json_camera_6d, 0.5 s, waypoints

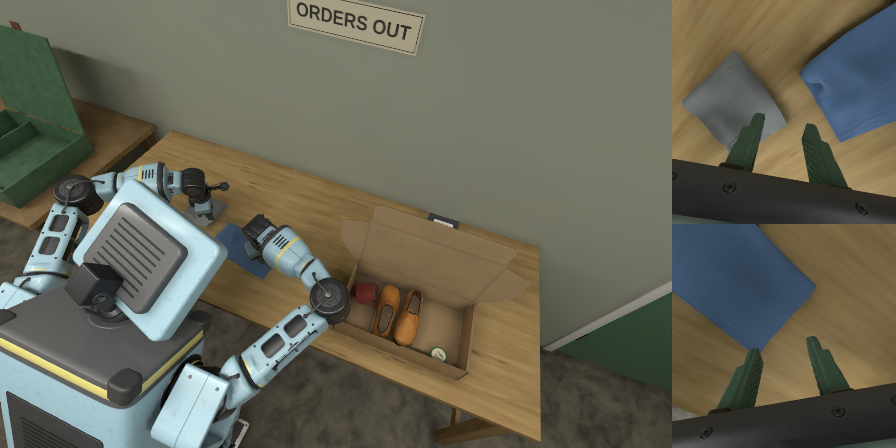R -232 116 1126, -2 47 88, 91 -36 21, 46. L -473 -46 1217, -10 42 90, 22 90 -39, 40. Base. Camera 1071, 6 -60 -79
{"right": {"position": [-0.232, 0.116, 1.126], "rotation": [-0.412, -0.808, 0.421, 0.911, -0.356, 0.208], "gripper": 0.046}, "left": {"position": [-0.473, -0.046, 1.217], "rotation": [0.972, -0.158, 0.176, 0.216, 0.895, -0.389], "gripper": 0.040}, "base": [0.000, 0.000, 0.000]}

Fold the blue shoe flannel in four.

{"right": {"position": [-0.231, 0.113, 1.141], "rotation": [0.098, -0.832, 0.546, 0.993, 0.115, -0.003], "gripper": 0.046}, "left": {"position": [-0.479, -0.067, 1.247], "rotation": [0.721, -0.528, 0.449, 0.667, 0.703, -0.245], "gripper": 0.040}, "base": [0.000, 0.000, 0.000]}
